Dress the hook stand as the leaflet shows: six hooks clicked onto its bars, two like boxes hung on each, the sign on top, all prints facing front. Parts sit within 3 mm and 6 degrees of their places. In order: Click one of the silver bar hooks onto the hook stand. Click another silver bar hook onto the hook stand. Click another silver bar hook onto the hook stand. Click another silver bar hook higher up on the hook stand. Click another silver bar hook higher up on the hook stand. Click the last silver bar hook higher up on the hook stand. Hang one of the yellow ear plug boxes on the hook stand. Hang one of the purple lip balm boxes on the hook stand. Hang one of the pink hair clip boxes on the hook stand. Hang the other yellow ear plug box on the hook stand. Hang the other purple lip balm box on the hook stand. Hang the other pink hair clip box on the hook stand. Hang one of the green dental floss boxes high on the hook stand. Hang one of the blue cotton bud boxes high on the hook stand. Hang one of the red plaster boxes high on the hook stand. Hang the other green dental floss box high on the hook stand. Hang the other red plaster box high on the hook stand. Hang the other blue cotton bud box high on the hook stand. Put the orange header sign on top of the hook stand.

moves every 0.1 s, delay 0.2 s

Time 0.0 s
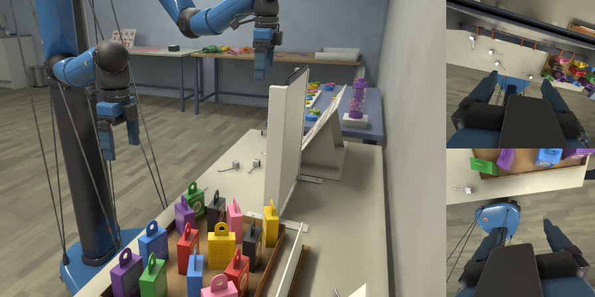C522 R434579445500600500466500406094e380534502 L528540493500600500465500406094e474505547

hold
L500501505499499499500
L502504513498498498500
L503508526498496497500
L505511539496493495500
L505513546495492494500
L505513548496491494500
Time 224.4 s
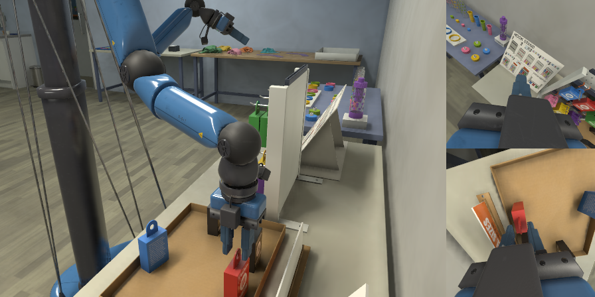C522 R504610382500600500410500544030e453527439 L523524585584554505511492401000e409538578

hold
hold
R500499500500500500470
hold
hold
hold
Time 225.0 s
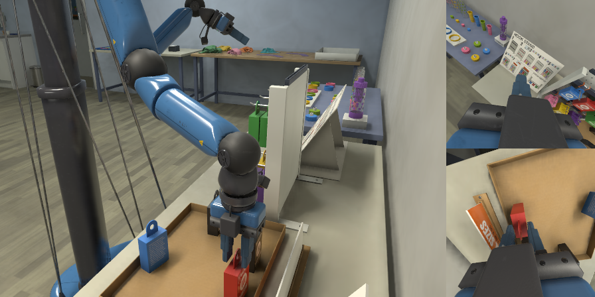C522 R504612382500600500410500544030e454527438 L523524585584554505511492401000e409538578

hold
hold
hold
hold
R500491500
R499481501500499500500
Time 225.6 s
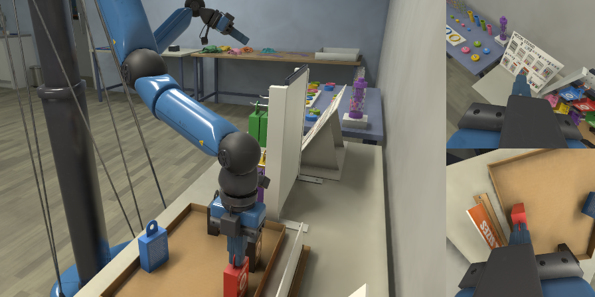C522 R504612382500600500410500544002e454527438 L523524585584554505511492401000e409538578

R497475507500493502500
R494475514500486504500
R492479522501479505500
R491484528502473506500
R492487531502471505500
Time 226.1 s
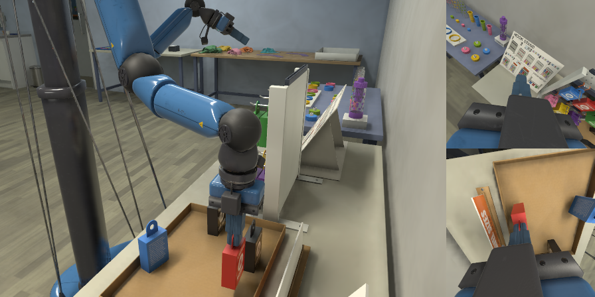C522 R502600387496600500404496526002e450531445 L523524585584554505511492401000e409538578

R494489533503471503500
R497490534503471501500
R499491534503471500500
R501491533503471498500
R503491532502471496500
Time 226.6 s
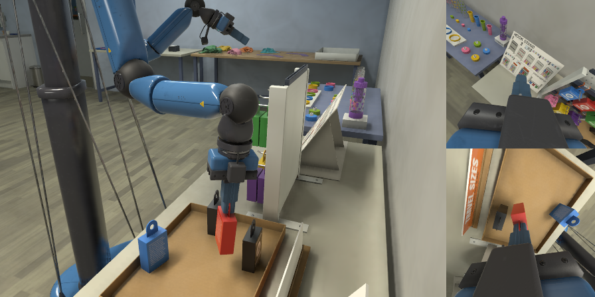C522 R499594405491600499405492471002e443535456 L523524585584554505511492401000e409538578

R504492531501471495500
R505492530500472495500
R507492529500472494500
R507493529500472494500
R506493530499472495500
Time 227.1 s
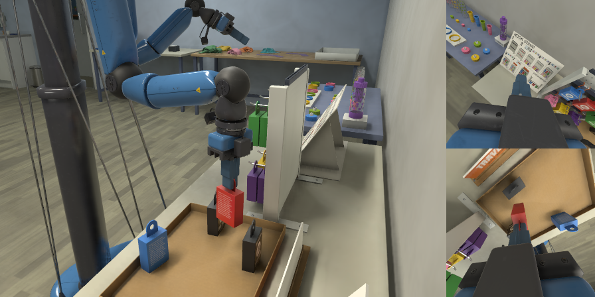C522 R502589422501600498434500425002e434537465 L523524585584554505511492401000e409538578

R505493531499471495500
R504494531499471495500
R502495530499472496500
R500497530499472498500
R499498530498471499500
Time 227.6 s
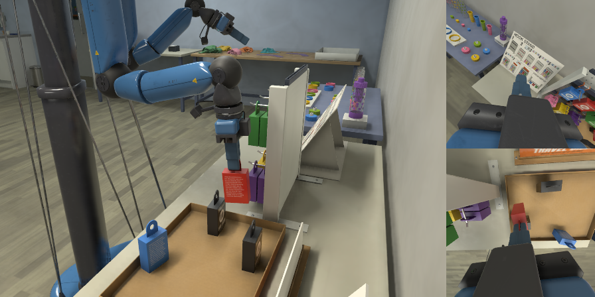C522 R505586437510599499478501402002e427538470 L523524585584554505511492401000e409538578

R498500529498471500500
R496503529498471502500
R494505528498471503500
R493506527498471503500
R493508526498472503500
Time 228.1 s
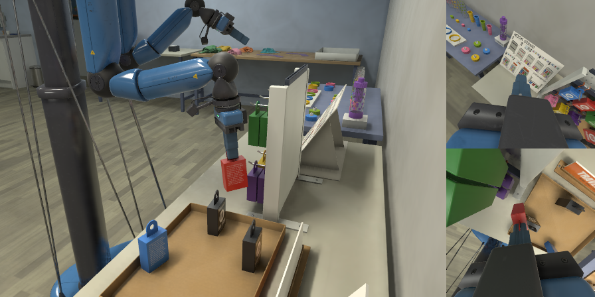C522 R503587455509600501539497408002e420538472 L523524585584554505511492401000e409538578

R494510525498472503500
R496510524499471502500
R498510524499471502500
R499510525499471501500
R500510525499471501500
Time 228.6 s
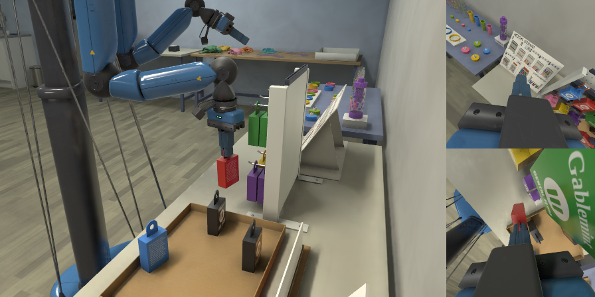C522 R501592468504600501578497438002e419538471 L523524585584554505511492401000e409538578

R500512524500471501500
R501512524500471501500
R501513524500472501500
R502513523500472501500
R502514520500475500500
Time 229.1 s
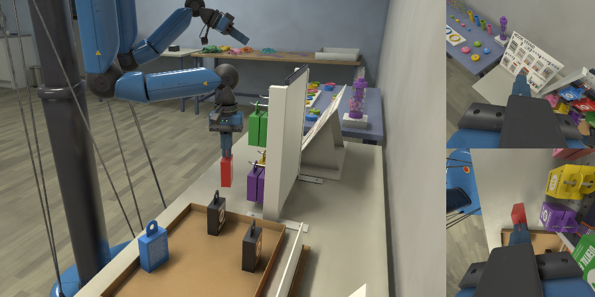C522 R501598482501600500599499489002e421538470 L523524585584554505511492401000e409538578

R501514517500480500500
R500514512500487500500
R501514506500492500500
R501514502
R500514501
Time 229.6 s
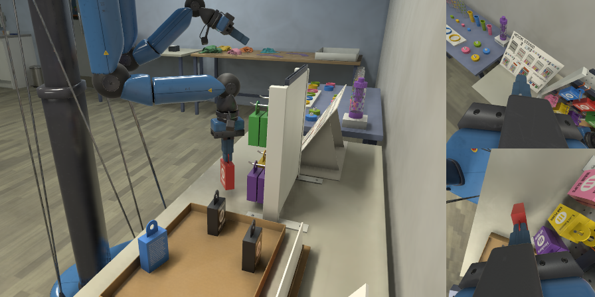C522 R502607491500600500596500528002e425538471 L523524585584554505511492401000e409538578

R499513500
R499510500500500500528
R500505500
hold
hold
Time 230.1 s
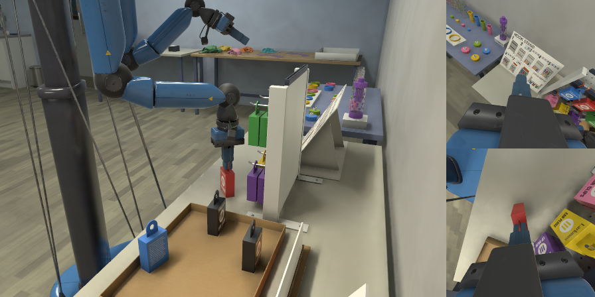C522 R502613491500600500596500528002e426538471 L523524585584554505511492401000e409538578

hold
hold
hold
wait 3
R500490500
R500480500500501500500
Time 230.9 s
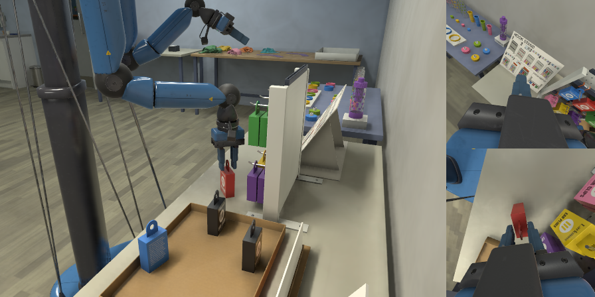C522 R502613491500600500596500528030e426538471 L523524585584554505511492401000e409538578

R500476500501505498500
R500477500502511497540
R500483500503519495540
R500491500504525493540
R500496500505527492540
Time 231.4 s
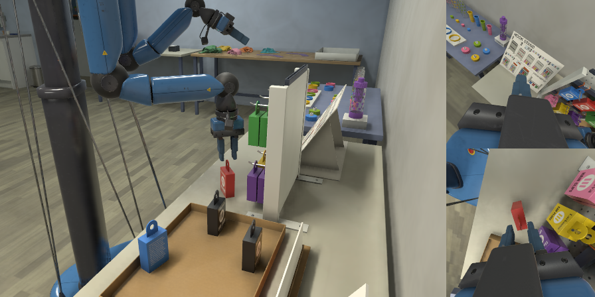C522 R502602491504600502599495516030e422538470 L523524585584554505511492401000e409538578

R501498500507528493540
R501498501508528493531
R500498500508527493500
R500499500509527493500
R501499500510527493500
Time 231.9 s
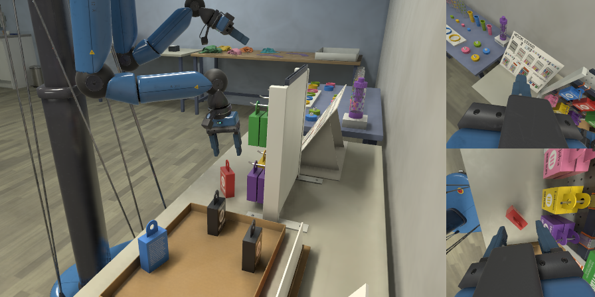C522 R503601491521598507592483463072e412537467 L523524585584554505511492401000e409538578

R500499500511526494500
R500499500512526494500
R500500500512526494500
R500501500512525495500
R500502500512521496500
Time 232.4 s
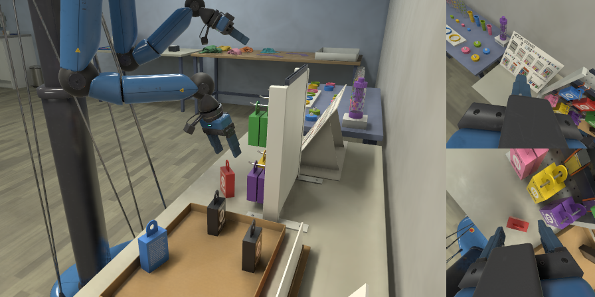C522 R503600491537592512559486420072e403535465 L523524585584554505511492401000e409538578

R500503500510517496500
R499503500507512497500
R500502500504507498500
R500501500502503499500
hold
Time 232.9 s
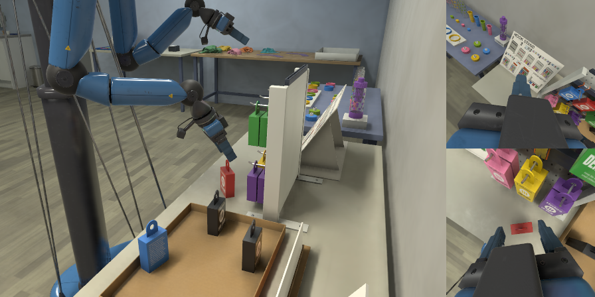C522 R503601491548587514529499404072e399534464 L523524585584554505511492401000e409538578

hold
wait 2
R500512500
R500525500500501500500
R499531500
R500531500
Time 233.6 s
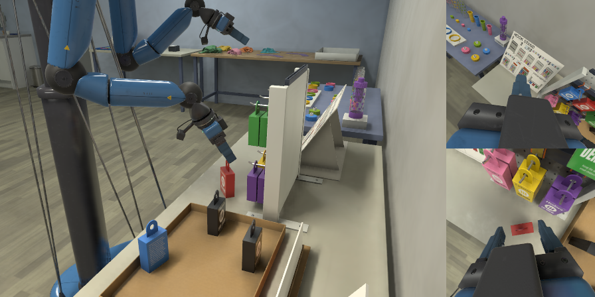C522 R503604491548586514528500404072e399534464 L523524585584554505511492401000e409538578

R500525500
R499516500
R499508500
hold
hold
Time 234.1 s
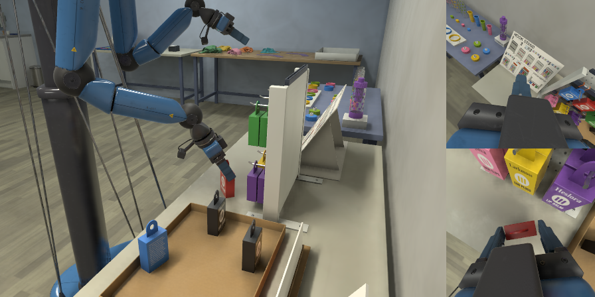C522 R503618491549586513527500404072e403535465 L523524585584554505511492401000e409538578

R500499500500500501482
hold
hold
hold
hold
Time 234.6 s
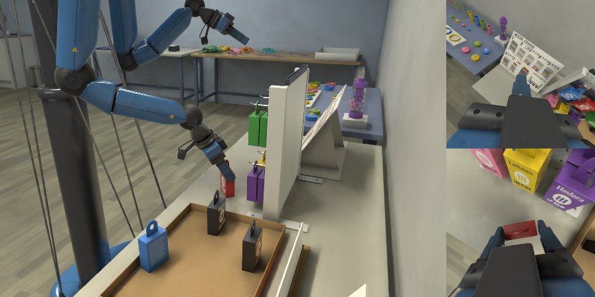C522 R502619491548587513527500404064e404535465 L523524585584554505511492401000e409538578

hold
R500491500
R500479500
R502468502500502500500
R504459504499504501500
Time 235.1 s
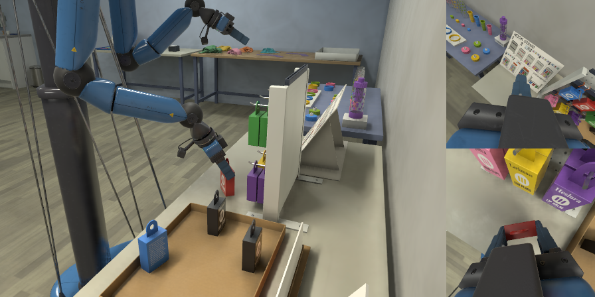C522 R502616491548587513527500404060e403535465 L523524585584554505511492401000e409538578

R506453506498507502500
R510450508498511502500
R512449509499516502500
R513449509499519501500
R513449509499521500500
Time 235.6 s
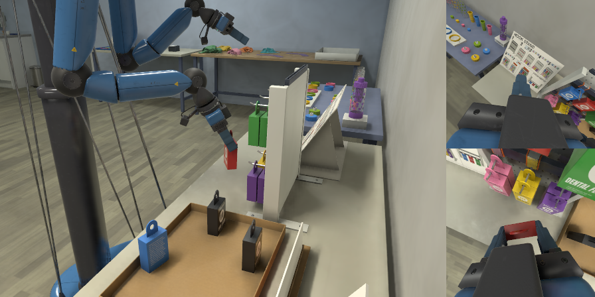C522 R506589494547588503510498400060e405535463 L523524585584554505511492401000e409538578

R514450508500523499500
R516454506501524498500
R517460504501522497500
R521475499501516497500
R523491494500510499500
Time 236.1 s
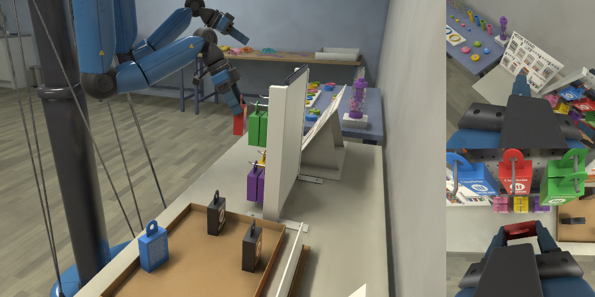C522 R513565498546587485472499404060e418538467 L523524585584554505511492401000e409538578

R519500493
R513503495500501499500
R506502497
hold
hold
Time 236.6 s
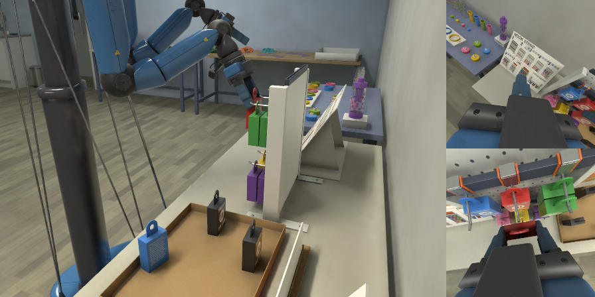C522 R523562495546587480460500409060e429538473 L523524585584554505511492401000e409538578

hold
hold
hold
R507503498
R513505495
R516506493
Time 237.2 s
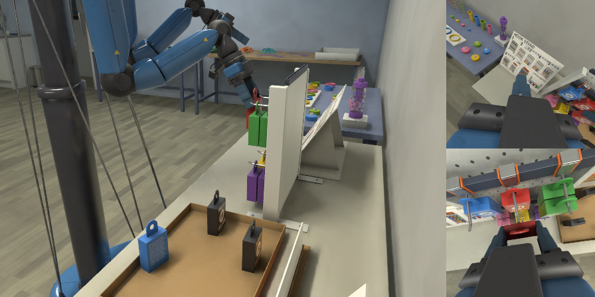C522 R523562495546586480460500408060e429538473 L523524585584554505511492401000e409538578

R516506493
R513505495
R508504497500499500511
R503502498
R500501499500500500500
